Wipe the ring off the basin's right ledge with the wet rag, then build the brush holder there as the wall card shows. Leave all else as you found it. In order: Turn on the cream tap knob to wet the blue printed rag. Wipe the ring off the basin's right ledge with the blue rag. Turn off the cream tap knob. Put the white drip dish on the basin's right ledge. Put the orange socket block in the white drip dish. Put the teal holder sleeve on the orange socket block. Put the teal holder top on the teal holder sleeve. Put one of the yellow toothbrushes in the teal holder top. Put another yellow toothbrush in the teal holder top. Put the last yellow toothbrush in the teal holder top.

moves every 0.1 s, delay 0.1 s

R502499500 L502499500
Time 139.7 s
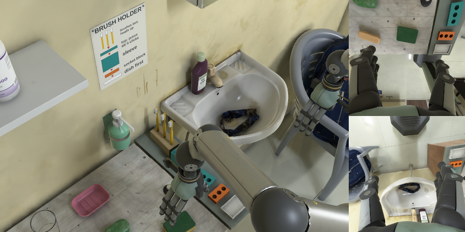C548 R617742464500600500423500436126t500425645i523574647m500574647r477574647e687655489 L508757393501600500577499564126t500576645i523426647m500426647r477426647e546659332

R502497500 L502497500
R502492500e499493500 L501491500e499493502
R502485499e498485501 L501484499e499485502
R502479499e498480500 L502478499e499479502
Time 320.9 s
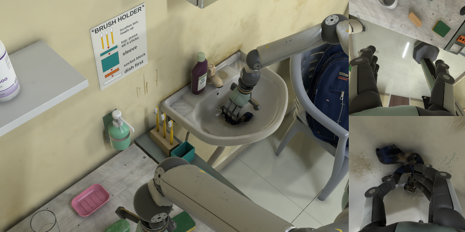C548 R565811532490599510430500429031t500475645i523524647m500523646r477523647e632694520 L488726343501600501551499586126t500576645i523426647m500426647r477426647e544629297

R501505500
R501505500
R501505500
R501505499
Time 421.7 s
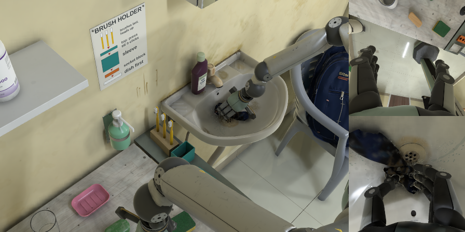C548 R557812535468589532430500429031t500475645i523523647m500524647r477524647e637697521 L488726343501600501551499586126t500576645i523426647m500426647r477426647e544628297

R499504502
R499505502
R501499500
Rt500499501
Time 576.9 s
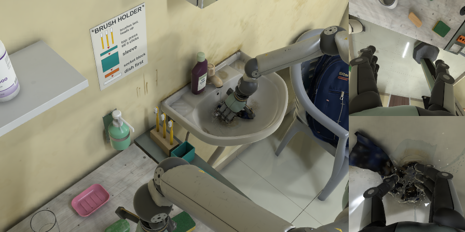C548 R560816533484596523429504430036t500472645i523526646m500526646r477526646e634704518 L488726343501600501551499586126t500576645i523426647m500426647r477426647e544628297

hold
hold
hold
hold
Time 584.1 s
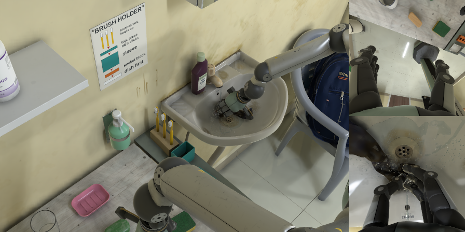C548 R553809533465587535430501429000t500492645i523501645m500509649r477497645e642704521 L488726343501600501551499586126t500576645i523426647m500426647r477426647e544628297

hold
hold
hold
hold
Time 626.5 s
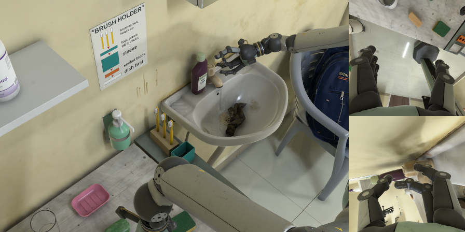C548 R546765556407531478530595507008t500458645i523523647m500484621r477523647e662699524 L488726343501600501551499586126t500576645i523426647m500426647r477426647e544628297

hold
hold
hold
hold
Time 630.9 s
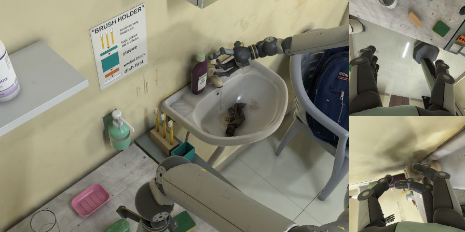C548 R540766554406532487532595504008t500458645i523521646m500484621r477524645e660699524 L488726343501600501551499586126t500576645i523426647m500426647r477426647e544628298

R492498495501508502500i500505501r500494502
R492497496500509502500e500499500
R492497496500509502500e499499500
R491497496500508502500
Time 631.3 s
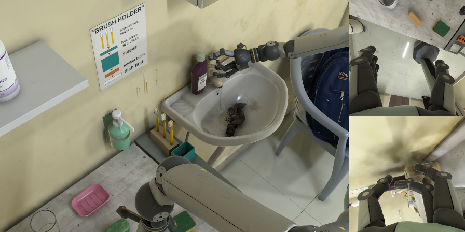C548 R540766553405533499533595501008t500458645i523525647m500484621r477524646e663697524 L489726343500600501551499586126t500576645i523426647m500426647r477426647e544628298

R491497497500508502500i500496500r500500501
R491497498500509503500i500492500
R491497498500509503500r500502501
R491497498500508502500i500491500r500503501
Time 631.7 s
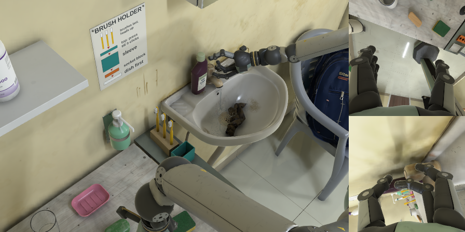C548 R540766552406533510533595497008t500458645i523526647m500484621r477522646e665697524 L489726343500600501551499586126t500576645i523426647m500426647r477426647e544628298

R491497498500508502500i500489499r500504502
R491497499501509503500i500488497
R491497499501509503500
R490497499501509503500
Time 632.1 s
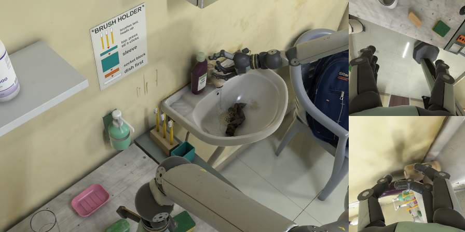C548 R540766552408533521532594493008t500458645i523523648m500484621r477522646e666697524 L489726343500600501551499586126t500576645i523426647m500426647r477426647e543628298

R490497500501509503500
R490497500501509503500
R491498501501508503500
R491498501501505503500
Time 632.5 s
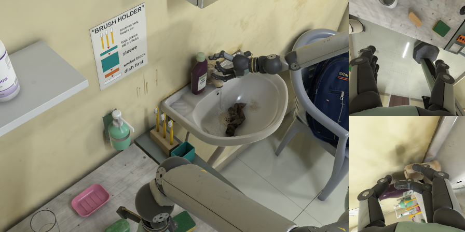C548 R540765551411533532531594489008t500458645i523519646m500484621r477523646e666698524 L489726343500600501551499586126t500576645i523426647m500426647r477426647e543628298

Ri500505500r500499500
Ri500509501r500499501
Ri500512501
Ri500514502r500497501
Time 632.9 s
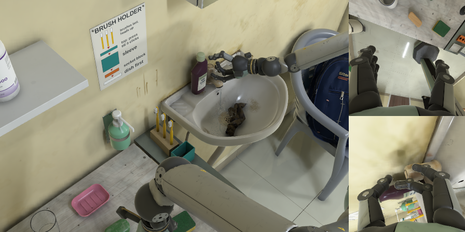C548 R540765551412533535530594487008t500458645i523520645m500484621r477524646e665698524 L488726343501600501551499586126t500576645i523426647m500426647r477426647e543628298

R492499502502501502500r500495501
Ri500510503r500493501
hold
hold
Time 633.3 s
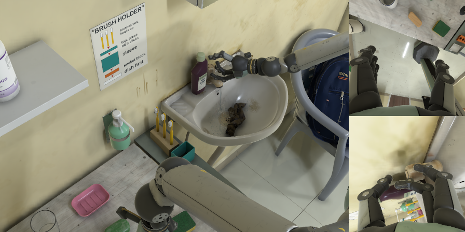C548 R539765551412533536530595488008t500458645i523523645m500484621r477525647e665698524 L488726343500600501551499586126t500576645i523426647m500426647r477426647e543628298

Ri500499502r500496498
Ri500497502
Ri500496502
Ri500495502r500496497
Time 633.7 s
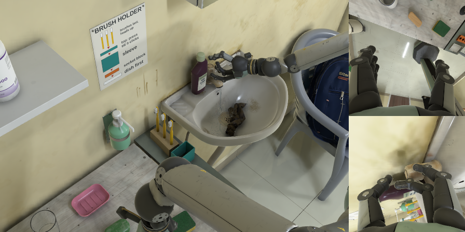C548 R539765551413533536530594487008t500458645i523521645m500484621r477523647e665698524 L488726343501600501551499586126t500576645i523426647m500426647r477426647e543628298

hold
hold
hold
hold
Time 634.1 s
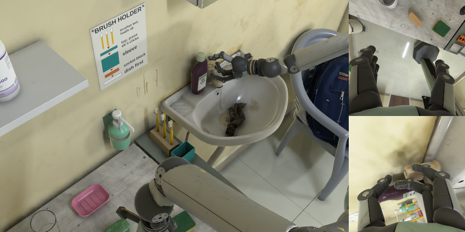C548 R540766551413533537530594487008t500458645i523519645m500484621r477522646e665698524 L488726343501600501551499586126t500576645i523426647m500426647r477426647e543628298

hold
hold
hold
hold
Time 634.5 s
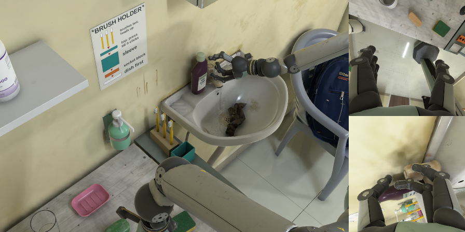C548 R540766551413533537530594487008t500458645i523519645m500484621r477522646e665698524 L488726343501600501551499586126t500576645i523426647m500426647r477426647e543628298

hold
hold
hold
hold
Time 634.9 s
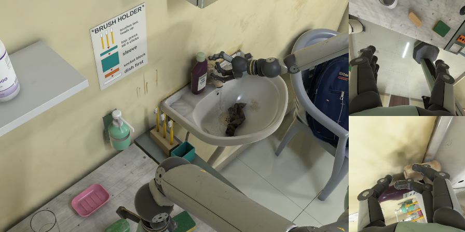C548 R540766551413533537530594487008t500458645i523519645m500484621r477522646e665698524 L488726343501600501551499586126t500576645i523426647m500426647r477426647e543628298

hold
hold
hold
hold
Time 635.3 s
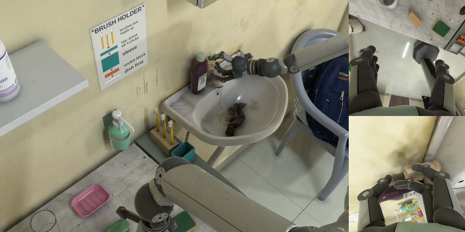C548 R540766551413533537530594487008t500458645i523519645m500484621r477522646e665698524 L488726343501600501551499586126t500576645i523426647m500426647r477426647e543628298

hold
hold
hold
hold
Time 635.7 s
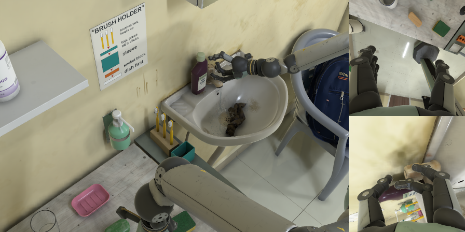C548 R540766551413533537530594487008t500458645i523519645m500484621r477522646e665698524 L488726343501600501551499586126t500576645i523426647m500426647r477426647e543628298

hold
hold
hold
hold
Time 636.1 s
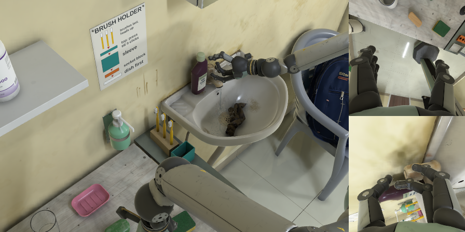C548 R540766551413533537530594487008t500458645i523519645m500484621r477522646e665698524 L488726343501600501551499586126t500576645i523426647m500426647r477426647e543628298

hold
hold
hold
hold
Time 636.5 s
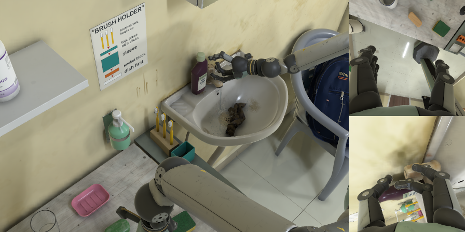C548 R540766551413533537530594487008t500458645i523519645m500484621r477522646e665698524 L488726343501600501551499586126t500576645i523426647m500426647r477426647e543628298

hold
hold
hold
hold
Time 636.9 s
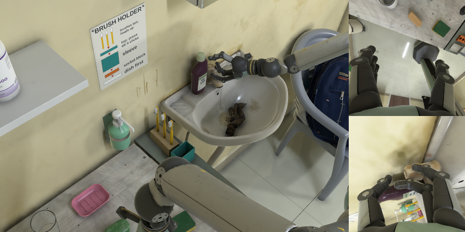C548 R540766551413533537530594487008t500458645i523519645m500484621r477522646e665698524 L488726343501600501551499586126t500576645i523426647m500426647r477426647e543628298

hold
hold
hold
hold
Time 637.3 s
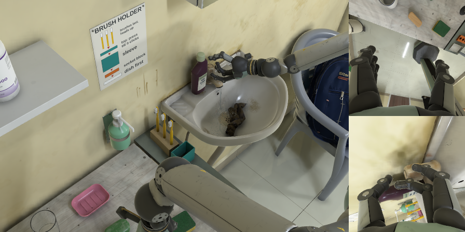C548 R540766551413533537530594487008t500458645i523519645m500484621r477522646e665698524 L488726343501600501551499586126t500576645i523426647m500426647r477426647e543628298

hold
hold
hold
hold
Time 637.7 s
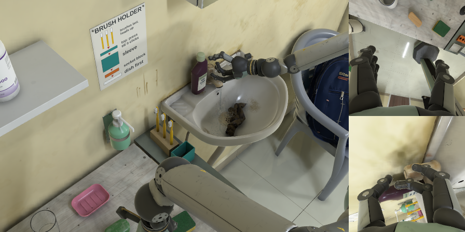C548 R540766551413533537530594486008t500458645i523519645m500484621r477522646e665698524 L488726343501600501551499586126t500576645i523426647m500426647r477426647e543628298

hold
hold
hold
hold
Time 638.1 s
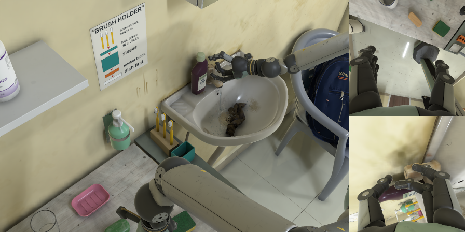C548 R540766551413533537530594486008t500458645i523519645m500484621r477522646e665698524 L488726343501600501551499586126t500576645i523426647m500426647r477426647e543628298

hold
hold
hold
hold
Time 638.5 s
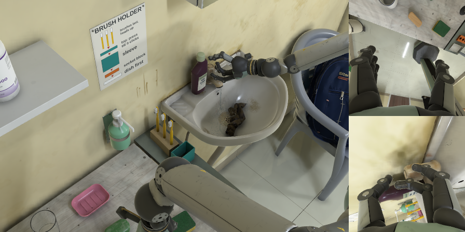C548 R540766551413533537530594486008t500458645i523519645m500484621r477522646e665698524 L488726343501600501551499586126t500576645i523426647m500426647r477426647e543628298

hold
hold
hold
hold
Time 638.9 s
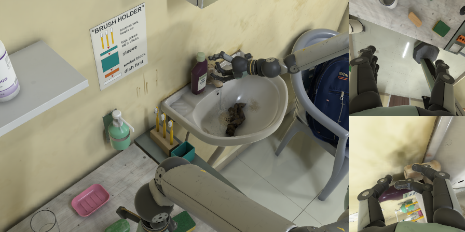C548 R540766551413533537530594486008t500458645i523519645m500484621r477522646e665698524 L488726343501600501551499586126t500576645i523426647m500426647r477426647e543628298

hold
hold
hold
hold
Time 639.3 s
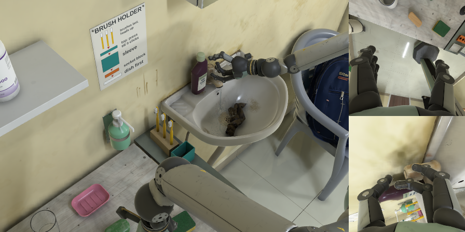C548 R540766551413533537530594486008t500458645i523519645m500484621r477522646e665698524 L488726343501600501551499586126t500576645i523426647m500426647r477426647e543628298

hold
hold
hold
hold
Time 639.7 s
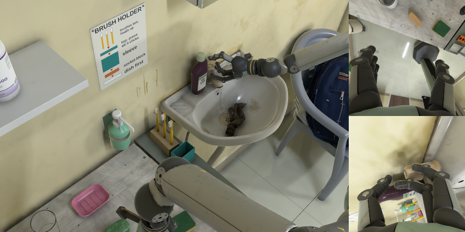C548 R540766551413533537530594486008t500458645i523519645m500484621r477522646e665698524 L488726343501600501551499586126t500576645i523426647m500426647r477426647e543628298

hold
hold
hold
hold
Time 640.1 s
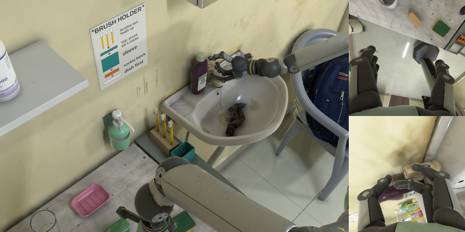C548 R540766551413533537530594486008t500458645i523519645m500484621r477522646e665698524 L488726343501600501551499586126t500576645i523426647m500426647r477426647e543628298

hold
hold
hold
hold
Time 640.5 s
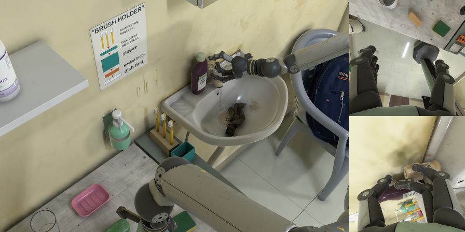C548 R540766551413533537530594486008t500458645i523519645m500484621r477522646e665698524 L488726343501600501551499586126t500576645i523426647m500426647r477426647e543628298

hold
hold
hold
hold
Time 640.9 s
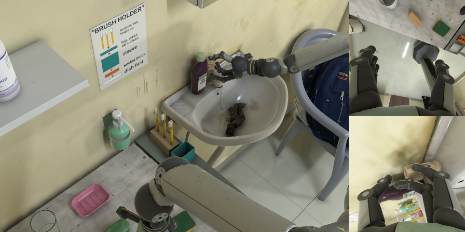C548 R540766551413533537530594486008t500458645i523519645m500484621r477522646e665698524 L488726343501600501551499586126t500576645i523426647m500426647r477426647e543628298

hold
hold
hold
hold
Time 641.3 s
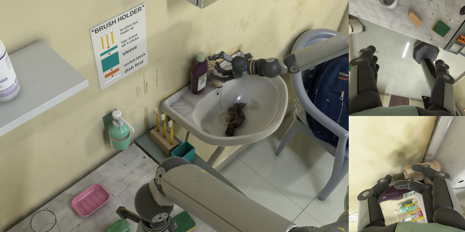C548 R540766551413533537530594486008t500458645i523519645m500484621r477522646e665698524 L488726343501600501551499586126t500576645i523426647m500426647r477426647e543628298

hold
hold
hold
hold
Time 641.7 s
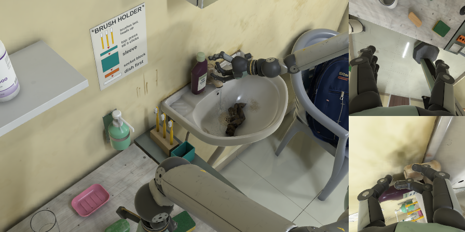C548 R540766551413533537530594486008t500458645i523519645m500484621r477522646e665698524 L488726343501600501551499586126t500576645i523426647m500426647r477426647e543628298

hold
hold
hold
hold
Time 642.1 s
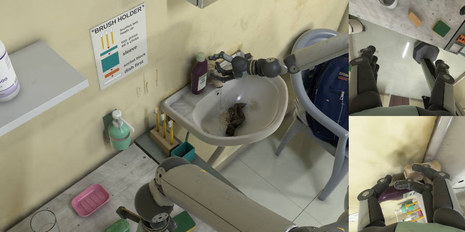C548 R540766551413533537530594486008t500458645i523519645m500484621r477522646e665698524 L488726343501600501551499586126t500576645i523426647m500426647r477426647e543628298

hold
hold
hold
hold
